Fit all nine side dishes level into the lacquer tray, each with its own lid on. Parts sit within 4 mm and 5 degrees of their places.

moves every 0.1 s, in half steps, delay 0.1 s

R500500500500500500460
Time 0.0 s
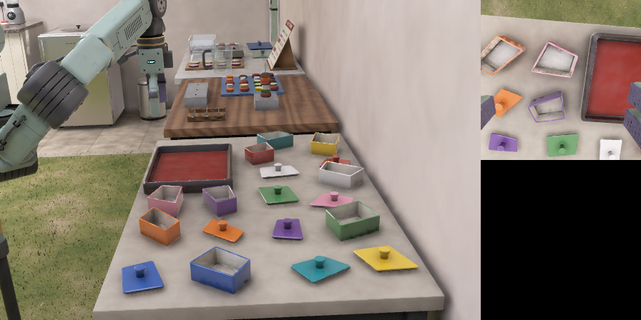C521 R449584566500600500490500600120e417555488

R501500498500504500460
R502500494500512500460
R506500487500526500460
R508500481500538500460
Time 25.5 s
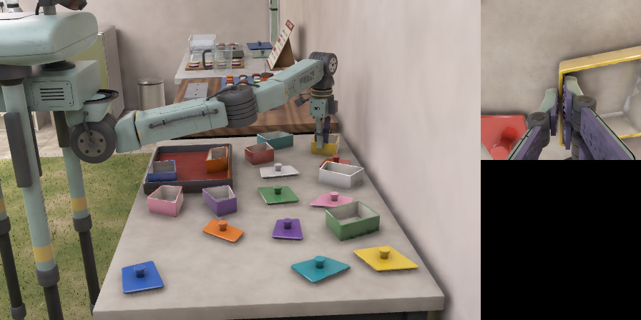C521 R559638651500600500545500589004e497589587

hold
R500486500
R497472500
R489448501
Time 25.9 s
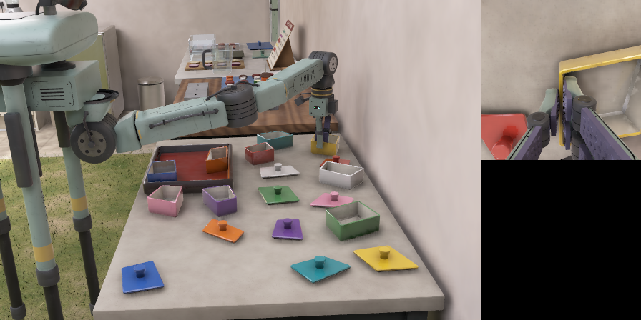C521 R559636651500600500546500589004e497589587

R477432502501502498500
R458426504501512498500
R438434503500522500500
R431454502500538500500
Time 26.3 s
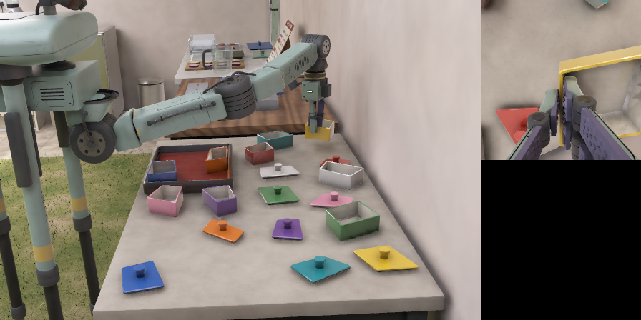C521 R553623652501600500550500586004e496583585

R427468504502550501500
R425480506502560501500
R421484505500566503500
R420490506500568503500
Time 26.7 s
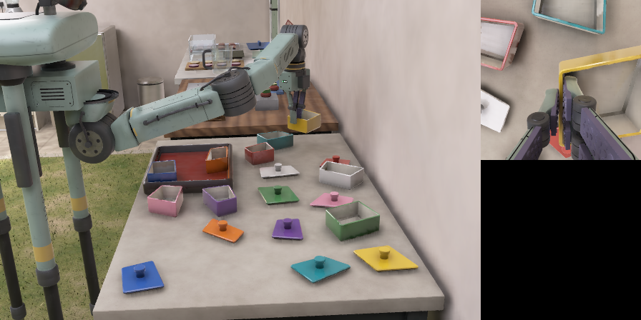C521 R538617653501600500578499563004e495578576

R418494505502570501500
R418498505502568501500
R418498505502568501500
R417498506502568501500
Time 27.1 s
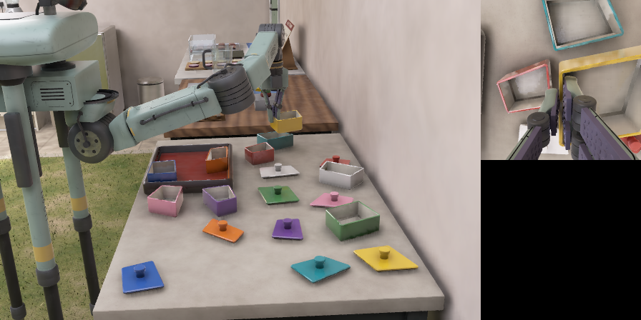C521 R521616654501600500598499518004e494575570

R420498506500568500500
R417500506500568500500e492480491
R421498505500566503500
R421500505502568501500
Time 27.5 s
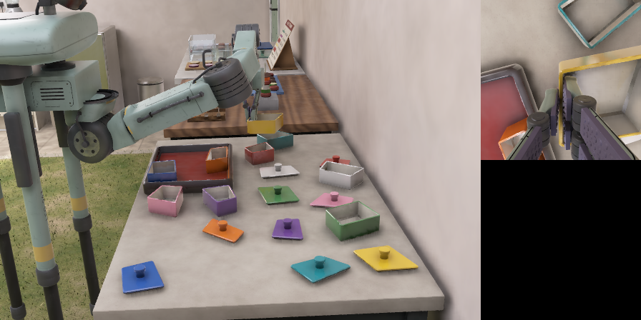C521 R504616655501600500596499471004e492570567

R418498505500568500500e493482499
R415500505500570500500e498494506
R418500505499568502500e504506511
R420502506499568502500e503504515
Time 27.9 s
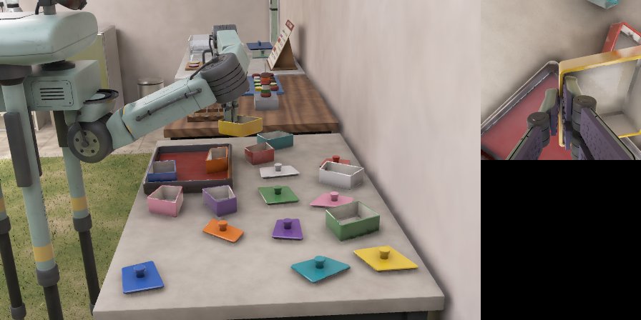C521 R487616656501600500570499429004e491567566

R420502506500566500500e503506518
R421504505500566500500e502504520
R425504506500564500500e499492520
R435508506500556500500e503502521
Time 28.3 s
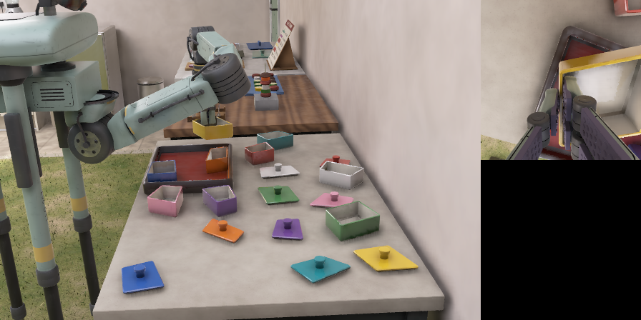C521 R470617657500600500530500405004e491568570

R448510503500544500500e505510522
R467516502499528502500
R484518500499514502500
R494512501
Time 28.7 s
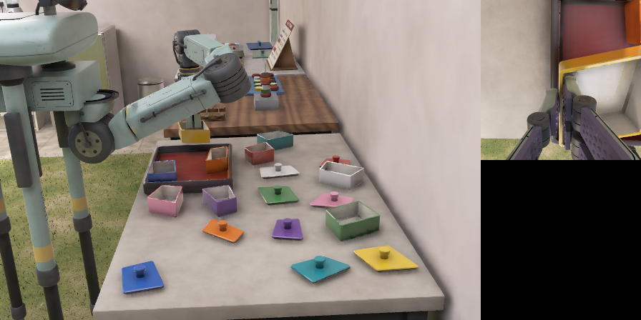C521 R461620658500600499503499400004e492568574

hold
R500500500500500500500
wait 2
R500508500
R502516501
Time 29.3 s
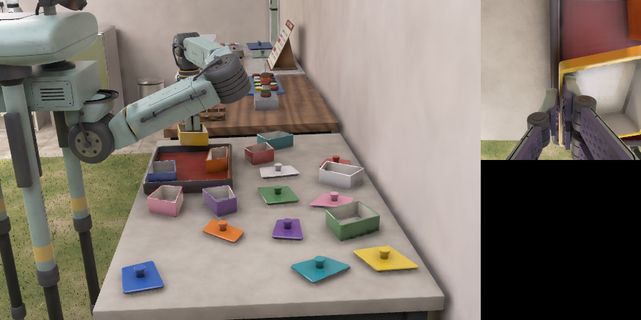C521 R460621658500600500503500400004e492569574

R500524500
R500530500
R500538500
R500542500
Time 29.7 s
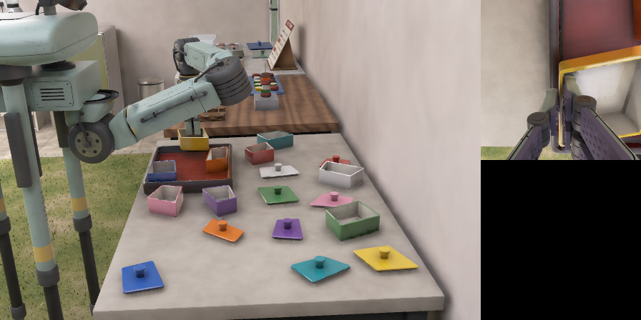C521 R461626658500600500503500400004e493570574

R498538499
R500526500
hold
R500504500500500500514
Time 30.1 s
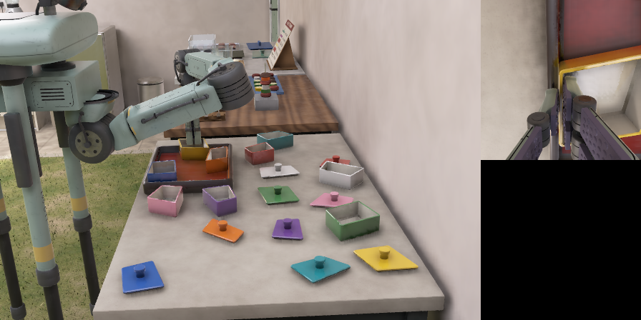C521 R461633658500600500503500400004e494573574

hold
hold
hold
hold
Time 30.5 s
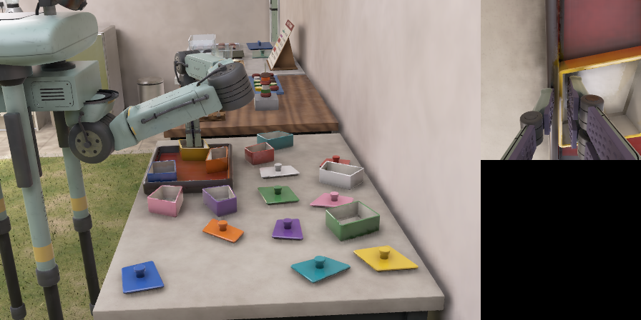C521 R461634658500600500503500400018e494574574

hold
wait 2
R500486500
R502472501
R507460501
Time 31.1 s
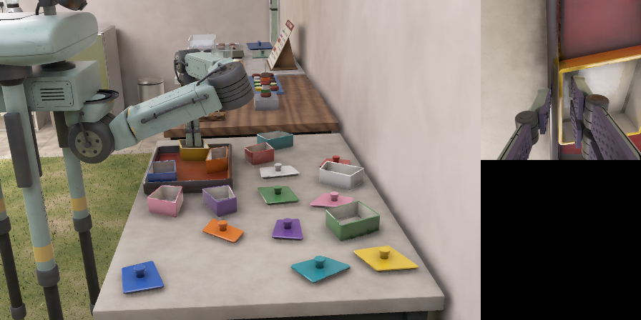C521 R461632658500600500503500400020e494573574

R517460501500498500508
R540466505500492500500
R565474510500486500500e504512495
R592484514500482500500e508522496
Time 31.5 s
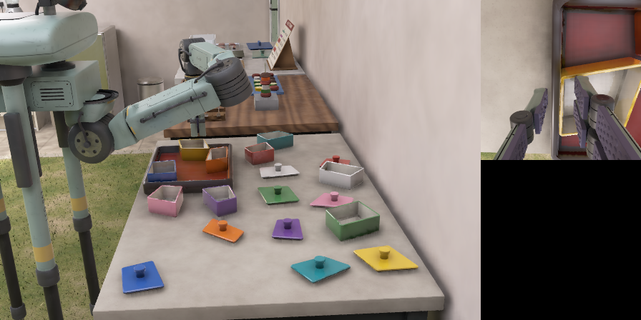C521 R466624659500600500506500400028e493571573

R609490515500480500500e508522499
R619494516498478499500e508522506
R624496517498476499500e507522514
R624500517500474497500e506518518
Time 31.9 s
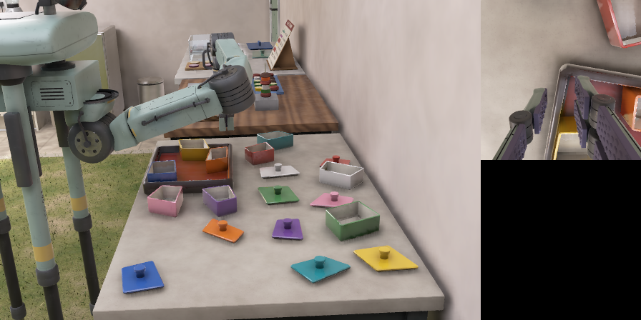C521 R489622662499600499521500402028e494575573

R621502517501476498500
R618504517501476498500
R615508518501478498500
R597512515500482497500
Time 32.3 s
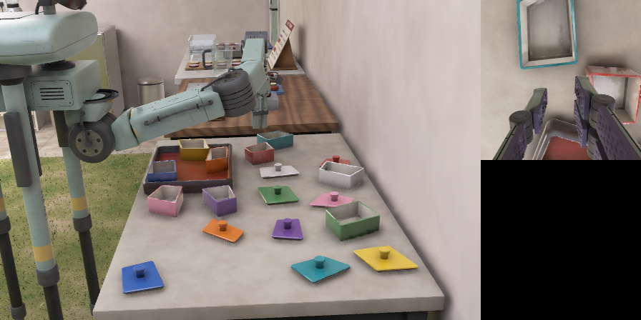C521 R514623665499600500538500408028e496579578

R574514512500486497500
R545518509501490496500
R525522505
R507516504501498498500
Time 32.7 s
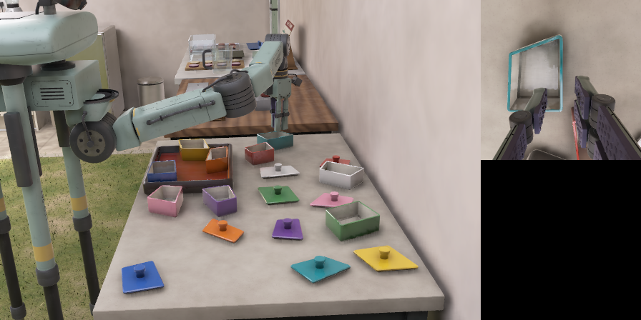C521 R528626667500600500546500411028e496581584

R502506501
hold
hold
R499510502
R497522500
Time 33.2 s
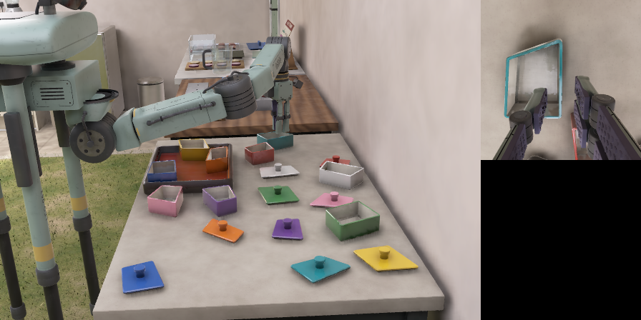C521 R528627667500600500547500411028e496582584

R498536499
R501542498500500500488
R500538500
R500526500500500500473
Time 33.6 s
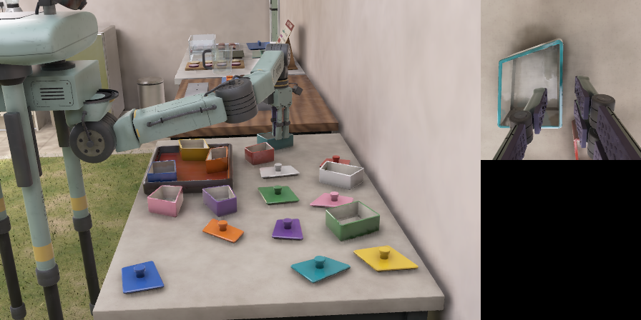C521 R528634667500600500547500411027e497585583

R500514500
hold
R500502500
hold
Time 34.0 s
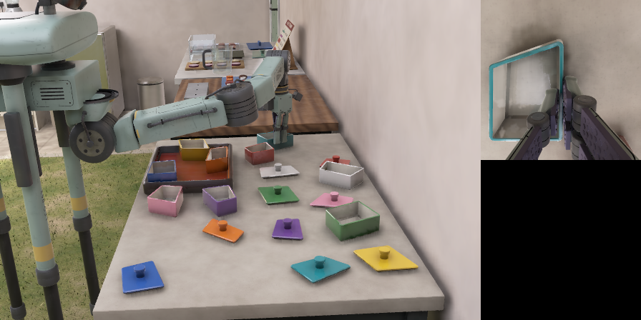C521 R528637667500600500547500411004e497587583

hold
R500490500
R498474499
R497448495500498500500
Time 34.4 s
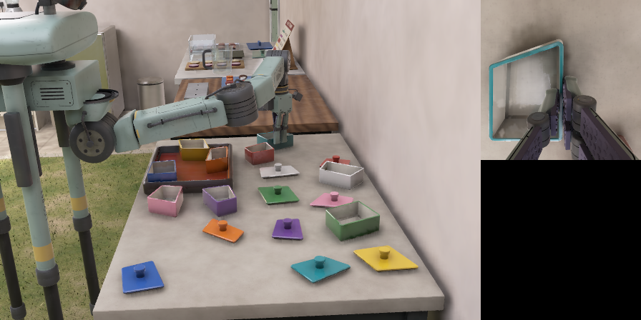C521 R528637667500600500547500411004e497587583

R492430485500494500500
R480426465500484500500
R468432442500474500500
R454446420500462500500
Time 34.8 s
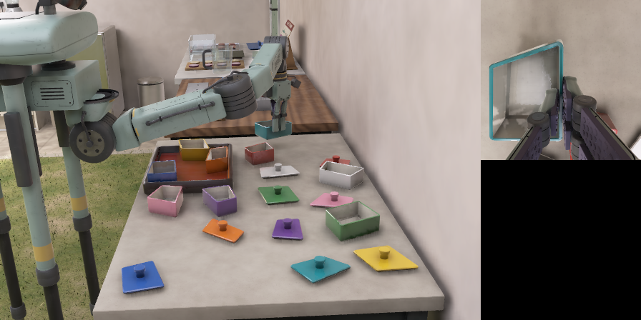C521 R526625664500600500551500414004e496581580

R447460404500456500500e487478396
R441478396500452503500e478476388
R439488395499450504500
R438494394497450503500
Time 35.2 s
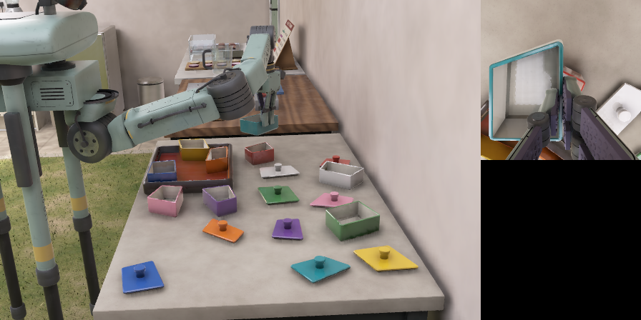C521 R516616646502600500574499432004e493575560

R439498395499452502500e463500394
R439502392499450502500e451494390
R438502394500450503500e446502393
R439504395500450503500e435496397
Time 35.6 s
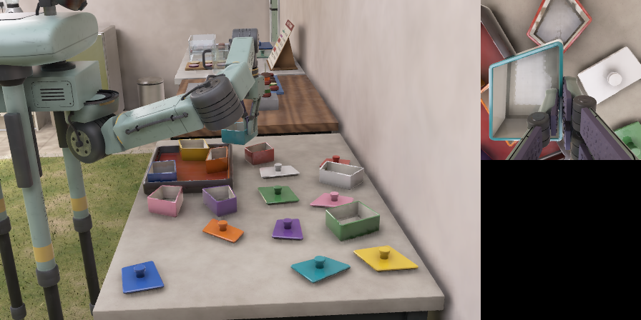C521 R503616624502600500592499462004e485575537

R444506402499454502500e437508406
R452508416499462502500e442510423
R461514437499470504500e446500440
R476520460497480503500e461494462
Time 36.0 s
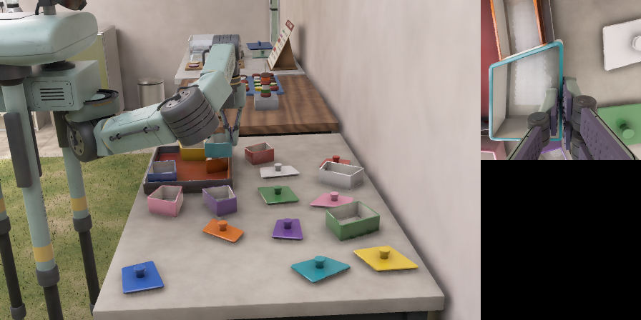C521 R491617604502600501600498493004e472576518

R488520483e484502482
R497514495500498500500e495506493
hold
hold
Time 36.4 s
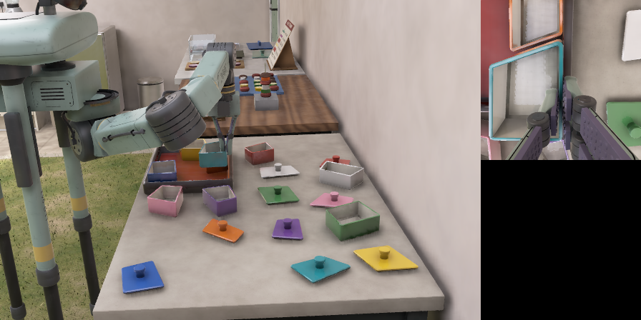C521 R488621599501600500600499502004e467576512

hold
R500508500
R501518498
R501526498
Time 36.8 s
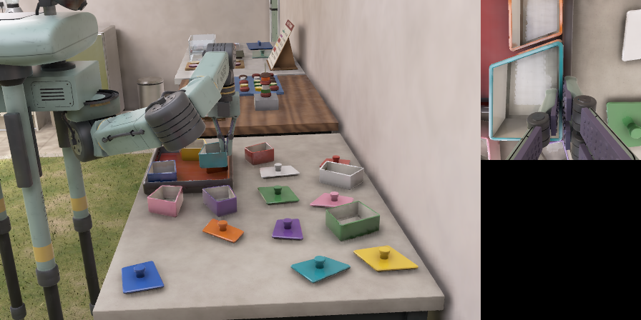C521 R488621599501600500600499502004e467576512

R500530500
R497538500
R500542500
R500536500
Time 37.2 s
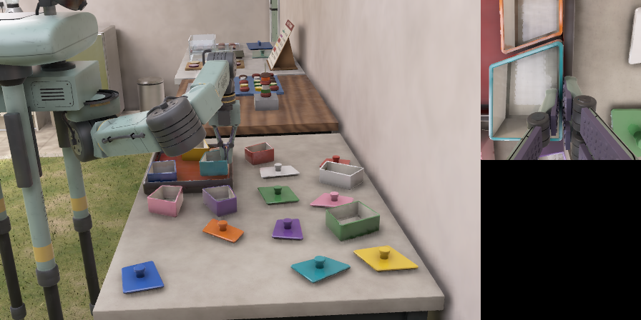C521 R488628599501600500600499502004e467579511

R500526500
hold
R500504500500500500514
hold
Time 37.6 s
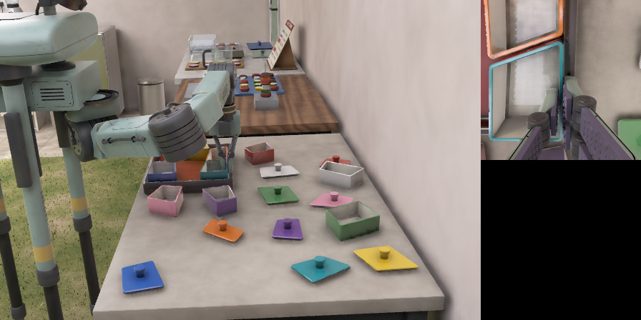C521 R488633599501600500600499502004e468582511

hold
hold
hold
hold
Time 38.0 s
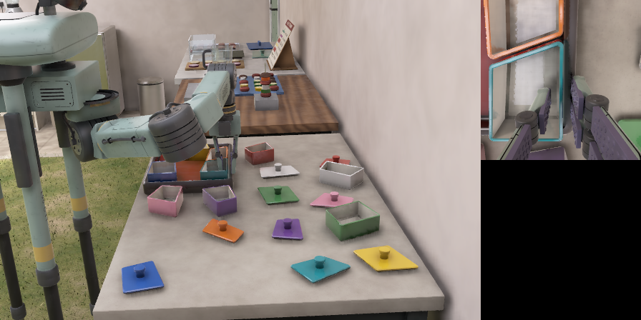C521 R488633599501600500600499502020e468582511

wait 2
R500488500
R500476500
R501464496500498500500
R502458488500498500508
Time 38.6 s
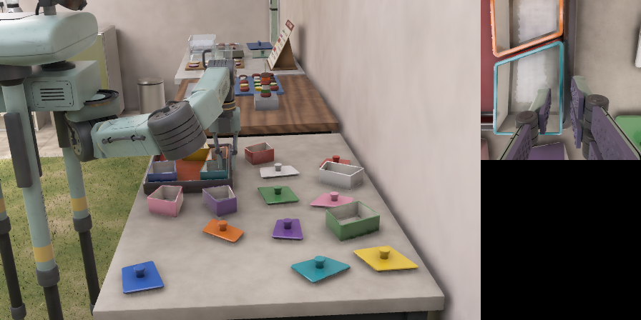C521 R488630599501600500600499502020e467581511

R504462467500494500500
R506470445499490502500
R510482420499486502500e433494449
R512492404500482500500e414492444
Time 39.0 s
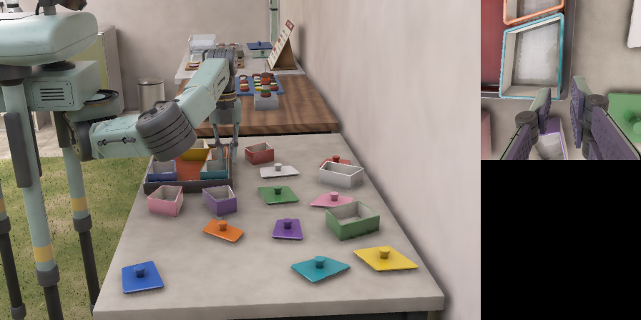C521 R489623590500600500600500508021e463580507

R512498395500480500500e401488444
R510504400500482500500e412504453
R509510417499486502500e427500466
R508516437499488502500e444492480
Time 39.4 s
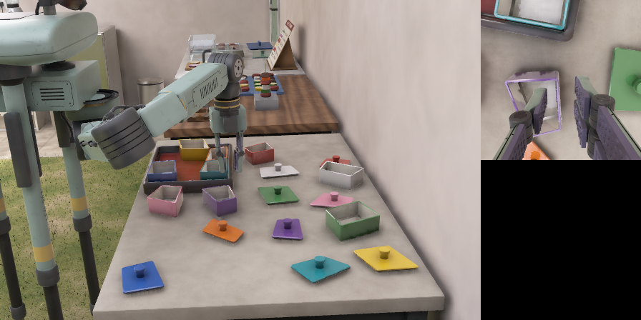C521 R491623570500600501598499520028e444579496

R505520463
R501522483498496499500
hold
R500506500
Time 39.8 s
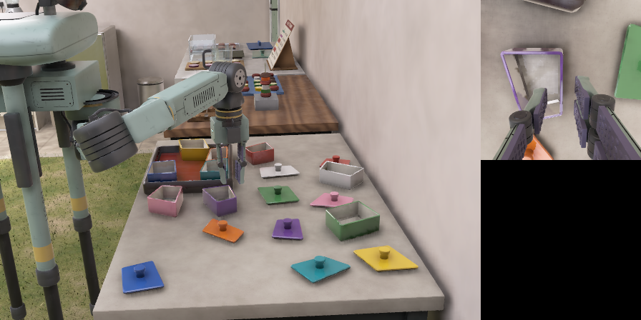C521 R492627563500600500597500525028e436579493

hold
hold
R500510500
R500522500
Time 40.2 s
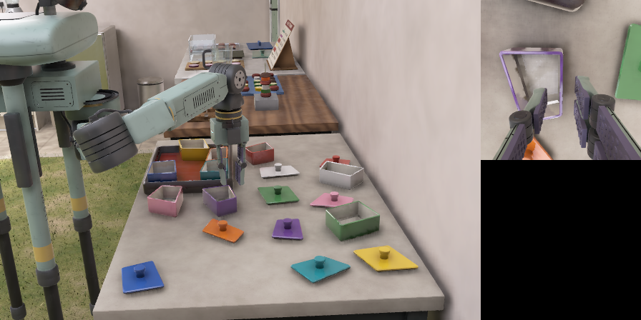C521 R492627563500600500597500525028e436580493

R501536498
R503544500500502500488
R500538500
R499526502500500500472
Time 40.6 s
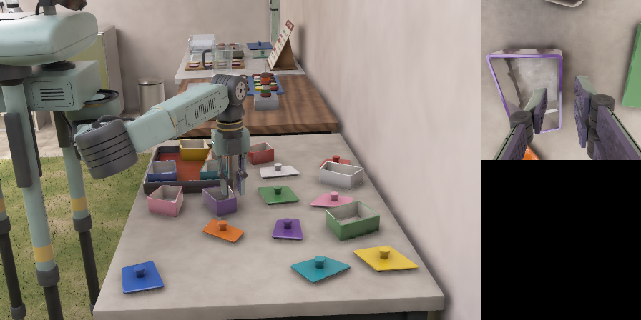C521 R492635563500600500597500525026e436583492

R500514500
hold
hold
R500500500
